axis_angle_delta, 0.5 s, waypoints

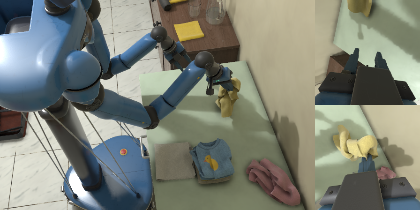R 633 -30 1039, 55 0 -83, 78 -35 52, 2. L 483 190 970, 53 -17 -83, -84 -21 -50, 44. Base. Camera 258 -890 2172, 4 58 -81, 99 -13 -5

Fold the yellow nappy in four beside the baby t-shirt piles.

right position: -0.7 3.0 7.4; rotation: -0.42 -0.73 0.54 12.7; gripper: 0.0
left position: -0.3 2.0 0.7; rotation: -0.59 -0.58 -0.56 3.2; gripper: 4.7
base: 0.0 0.0 0.0
